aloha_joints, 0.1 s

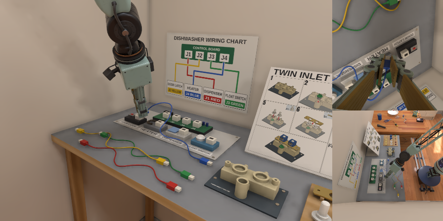R joints -12 45 99 56 10 -9, 968 251 102, 45 25 -86, 43 78 45, 15. Torso joints 151. Base. Camera 379 -294 379, 76 56 -33, 60 -80 3
[-0.212, 0.785, 1.733, 0.974, 0.176, -0.151, 0.09, 0.151, 0.000, 0.000, 0.000]

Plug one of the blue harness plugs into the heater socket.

[-0.238, 0.785, 1.759, 0.936, 0.028, -0.286, 0.00, 0.151, 0.000, 0.000, 0.000]
